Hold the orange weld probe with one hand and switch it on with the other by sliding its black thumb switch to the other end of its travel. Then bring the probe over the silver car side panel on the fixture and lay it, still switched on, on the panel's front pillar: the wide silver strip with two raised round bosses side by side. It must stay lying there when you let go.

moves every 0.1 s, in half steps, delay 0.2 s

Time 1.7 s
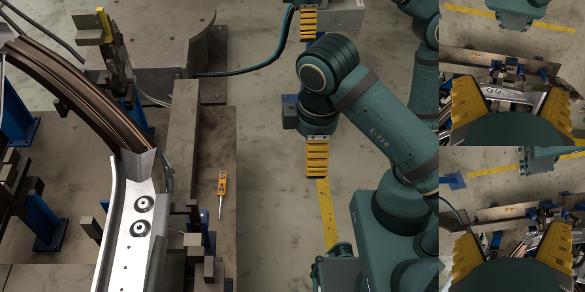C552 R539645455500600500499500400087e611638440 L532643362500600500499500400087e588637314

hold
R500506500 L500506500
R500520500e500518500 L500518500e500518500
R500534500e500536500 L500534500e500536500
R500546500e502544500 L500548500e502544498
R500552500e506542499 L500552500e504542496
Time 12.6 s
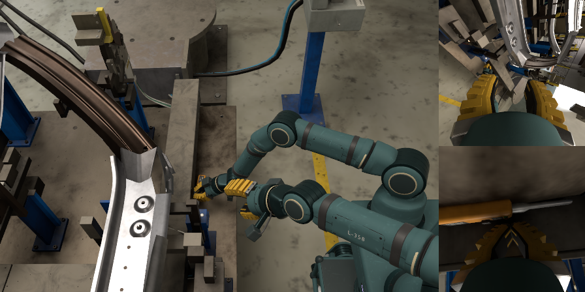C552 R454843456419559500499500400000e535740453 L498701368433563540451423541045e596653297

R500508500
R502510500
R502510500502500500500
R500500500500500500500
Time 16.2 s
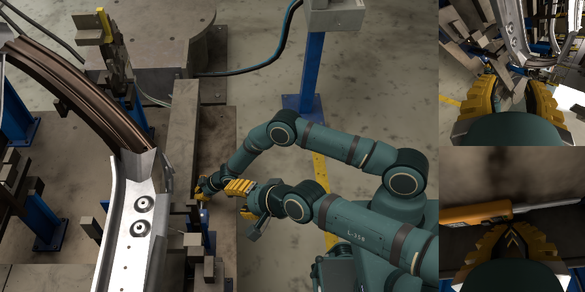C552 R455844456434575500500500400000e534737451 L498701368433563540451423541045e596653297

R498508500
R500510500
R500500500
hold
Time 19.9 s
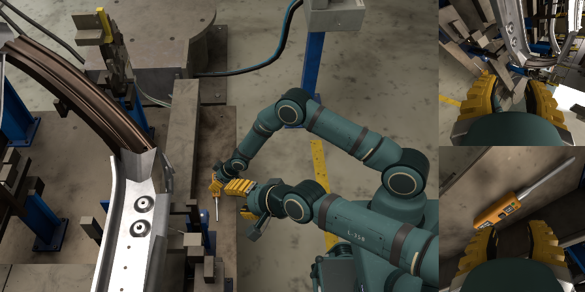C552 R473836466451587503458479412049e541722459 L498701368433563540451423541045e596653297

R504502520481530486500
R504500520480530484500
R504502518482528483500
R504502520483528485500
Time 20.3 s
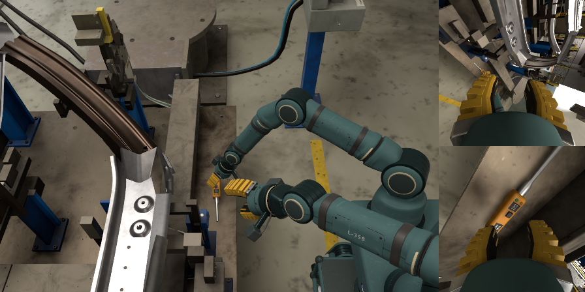C552 R474837470462592499436473428049e541723460 L498701368433563540451423541045e596653297

R504502518481530486500
R504500518480530484500
R502500520482528483500
R502500520483528485500
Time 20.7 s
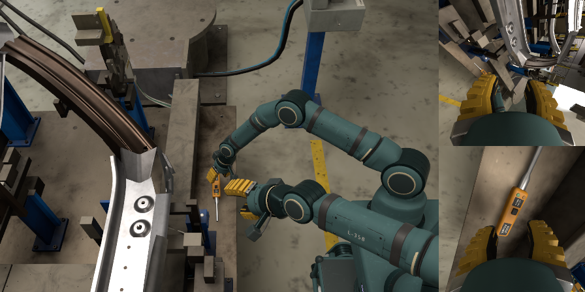C552 R475837474471595494421472445049e541725461 L498701368433563540451423541045e596653297

R504502520481530486500
R504502520481530486500
R504502520480530484500
R504502518480528484500
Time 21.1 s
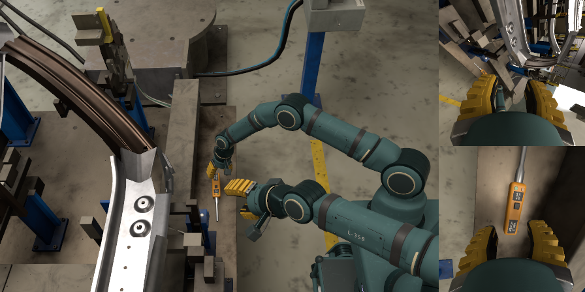C552 R476837478479597486408476468049e541730461 L498701368433563540451423541045e596653297

R502502518483528485500
R504502518483528485500
R504500518483528485500
R504500518483526485500
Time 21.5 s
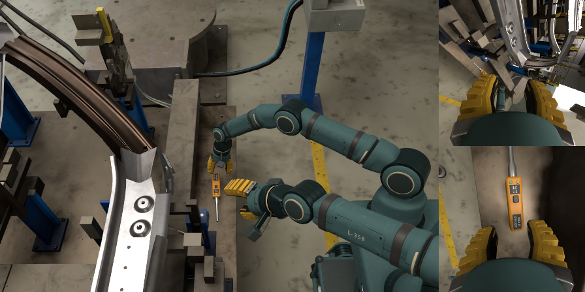C552 R476837482487596474401485494049e541739463 L498701368433563540451423541045e596653297

R503502512487520491500
R501502508492512495500
hold
R500502500500502498500
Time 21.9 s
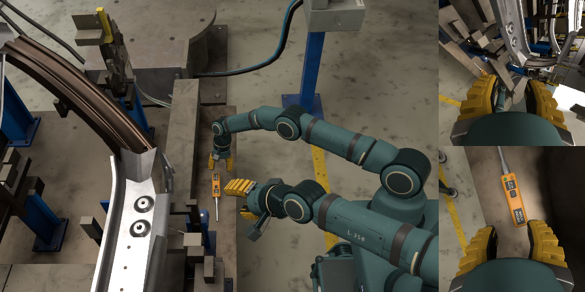C552 R477837485490594466401493511049e542747464 L498701368433563540451423541045e596653297

hold
R500500500500500500500
R498500500500500502505
R494508497502502502500
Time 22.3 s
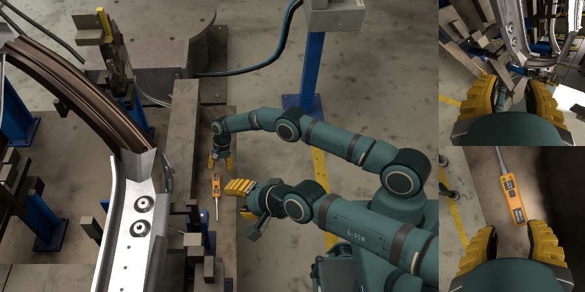C552 R477838485491594466401494512049e542747464 L498701368433563540451423541045e596653297

R487518491504502504500
R481532486507504505500
R478542482507504505500
R482546481
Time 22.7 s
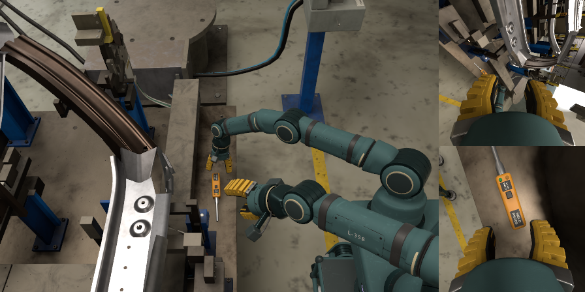C552 R475840484488594468401492513056e542748463 L498701368433563540451423541045e596653297

R491542487
R495534490500500502500
R497522494
R498510496
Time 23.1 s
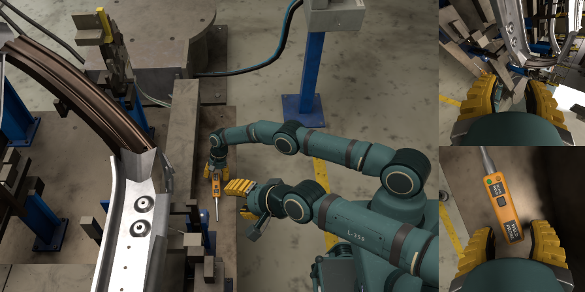C552 R472850481486595471402490514056e541761458 L498701368433563539451423541045e596653297

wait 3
R500500500500500500460
R500500500500500500460
R500500500500500500460
hold
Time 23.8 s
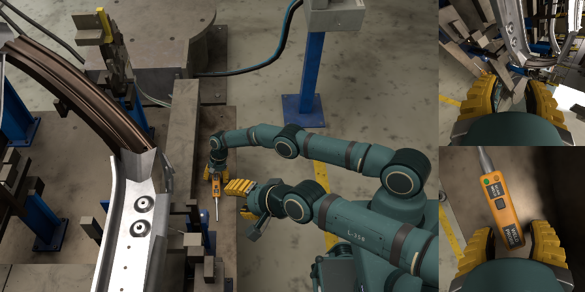C552 R471852480485594471402489514056e541762458 L498701368433563540451423541045e596653297

R500502500500500500460
R500502500500500500490
R500504500500500500490
R500504500500502500490
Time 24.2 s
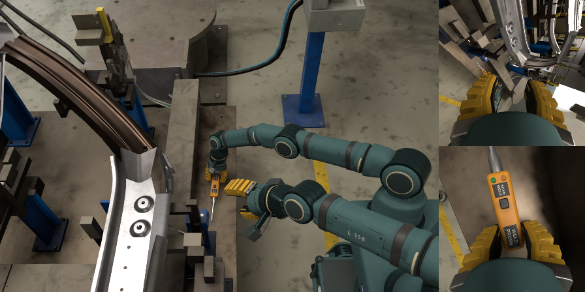C552 R471851480485594471402489514032e541762458 L498701368433563540451423541045e596653297

R500504500500502500490
hold
hold
hold
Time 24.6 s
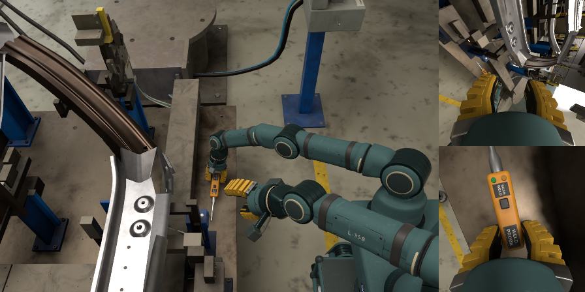C552 R471851480486594470402490514032e541763458 L498701368433563540451423541045e596653297

hold
R502494500
R504482500
R506458499
R510436497
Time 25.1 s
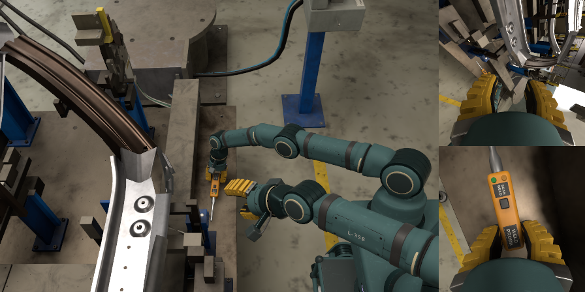C552 R472851480486595471402490515032e541761458 L498701368433563540451423541045e596653297

R515418493
R519408488498502500500
R521400482498504500500
R524398476496506500500
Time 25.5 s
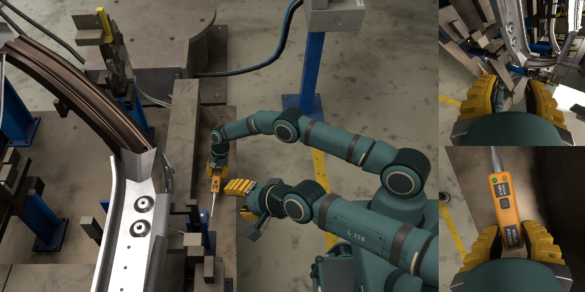C552 R474837479485595471402489515032e541735462 L498701368433563540451423541045e596653297

R526400472496506498500
R525398470496506498500
R525396470496506500500
R527396469496506500500
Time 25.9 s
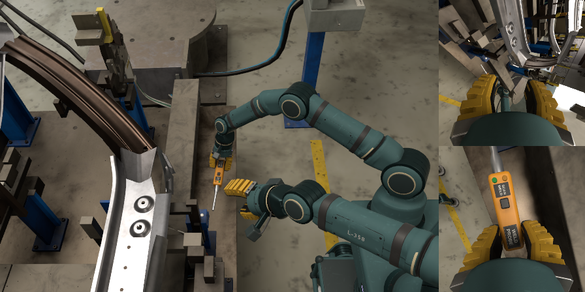C552 R480815474483594470403489519032e546710461 L498701368433563540451423541045e596653297

R525398470496506498500
R526398472496506498500
R526398472496506500500
R523400470496508500500
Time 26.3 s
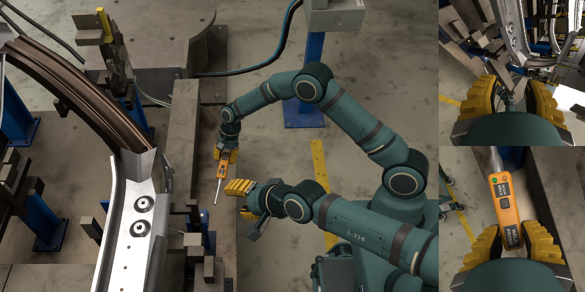C552 R485795467481593470403488523032e553694458 L498701368433563540451423541045e596653297

R519402464496508500500
R514408457496506500500
R507416443496508500500
R500422430496510500500 L500500500
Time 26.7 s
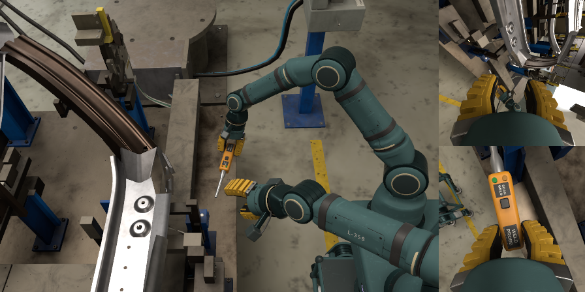C552 R490771459479593469405488530032e566675451 L498701368433563540451423541045e596653297

R493430422496508500500 L497506506
R489434419494508501500 L493516515500504502500
R489434417494510501500 L485532531498508502500
R488432415494510501500 L476548544496508504500
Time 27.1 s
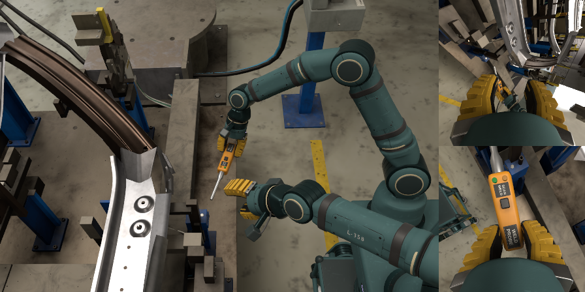C552 R490757446476592468407488535032e572667445 L498701368433563539451423541045e595653298

R489434417496510500500 L472554551497510506500
R489436417496508500500 L474554550496510504500
R491440424496508502500 L481540536498508502500
R492450436496508502500 L490524521500506502500
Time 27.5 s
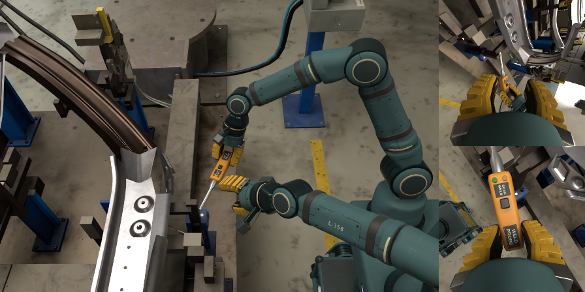C552 R488742427474591467410490543032e577662438 L493710377434562543456422546045e586654304

R494464454496504500500 L497510510500502502500
R498476472496502500500
R499490488
hold
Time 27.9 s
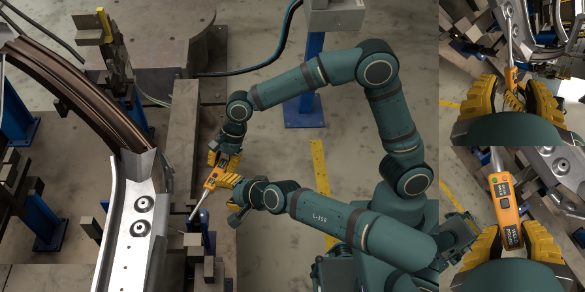C552 R486731413471590466413490548032e579659434 L490717383435562545460422548045e581655309

hold
hold
L490510505
L481520512500502502500
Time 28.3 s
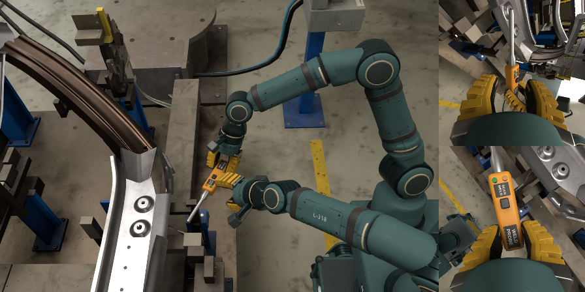C552 R486730411471589466413490548032e579659433 L490717383435562545459422548045e581655309

L470532519
L466538521500502500500
L470534521
L476530518
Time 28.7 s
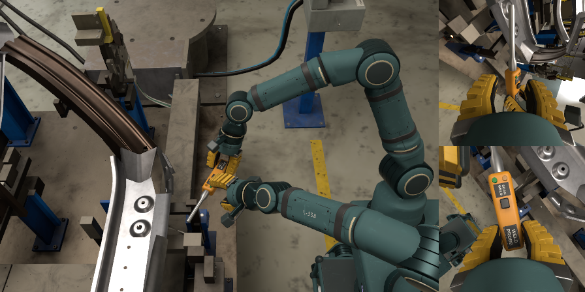C552 R486730411471589466413490548032e579659433 L484723387435561545461422549045e575658315

R500498500 L485520517
L493516517
L499510514
L503504514
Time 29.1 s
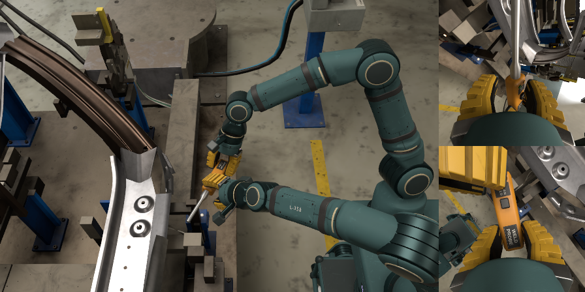C552 R485730411471589466413490548032e579659433 L481728390435561545461422549045e571659320

L507502513
L507502513
L507502513
L505502510
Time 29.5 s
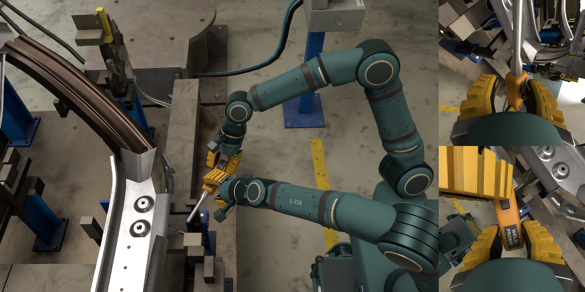C552 R486730411471589466413490548032e579659433 L482729393435561546461422549045e572659326

L504496496
L503488486
L500484480
L500486482
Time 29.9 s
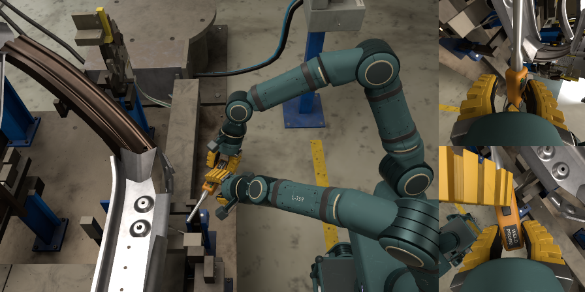C552 R485730411471589466413490548032e579659433 L483729394435561545461422549045e573659326

L501492490
hold
hold
L500500500
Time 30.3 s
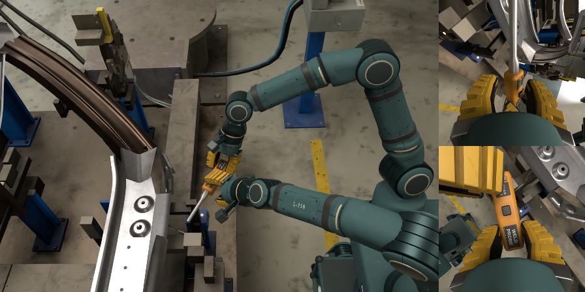C552 R486730411471589466413490548032e579659433 L483726391435561546461422549045e573658321

L502498498
L507492491
R500498500 L515486483
R493498495500502500500 L525476462502500500500
R483500489502502498500e484508497 L533470443
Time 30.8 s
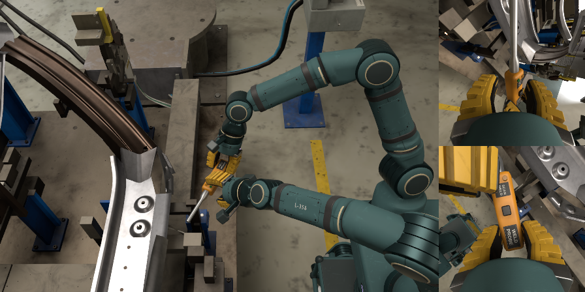C552 R485730411471589466413490548032e579659433 L484725389435561545461422549045e573658319

R466500477504502496500 L537466422
R447502467506504495500 L538468410
R430502454509506493500 L534474411
R419502451509508491500 L529478423
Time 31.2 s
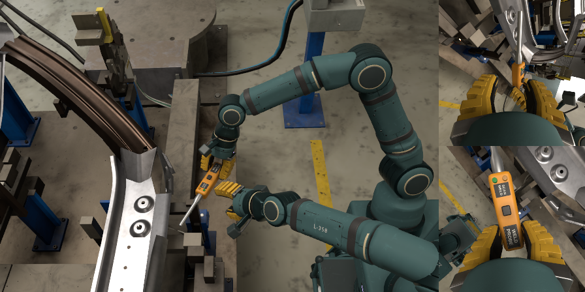C552 R478730407473591469414491550032e572662430 L492718373435561546461422548045e585655301

R415502447509508491500 L521484446
R417504449509508493500 L511492469
R419504451509508493500 L505496486
R424506453509508493500
